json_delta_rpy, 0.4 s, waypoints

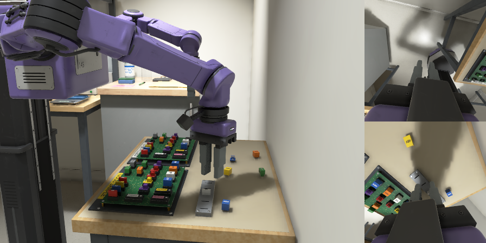R 524 -262 55, 0 0 -100, 88 -48 0, 24. L 402 364 128, 1 0 -100, 0 -100 0, 19. Base. Camera 560 -996 357, -14 96 -24, 99 14 -1

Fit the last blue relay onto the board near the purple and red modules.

{"right": {"position": {"x": 33.3, "y": -83.6, "z": -15.6}, "rotation": {"roll": -0.3, "pitch": -0.2, "yaw": 21.2}}, "left": {"position": {"x": 0.0, "y": 0.3, "z": -0.2}, "rotation": {"roll": 0.1, "pitch": 0.0, "yaw": 0.0}}}
